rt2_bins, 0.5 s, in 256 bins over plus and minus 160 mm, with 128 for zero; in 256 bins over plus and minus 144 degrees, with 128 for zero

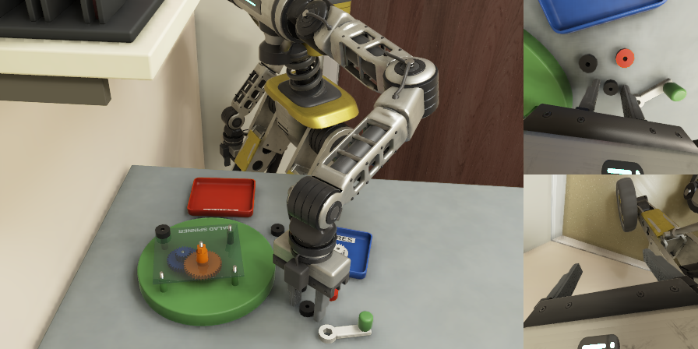R 42 -271 459, 0 0 -100, 0 100 0, 110. L 322 640 855, 0 0 -100, -37 93 0, 38. Base. Camera 660 1136 1532, -37 -73 -58, -89 45 0

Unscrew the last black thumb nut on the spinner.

0 128 128 128 128 128 128 0 128 128 168 128 128 113 167 128 128 128
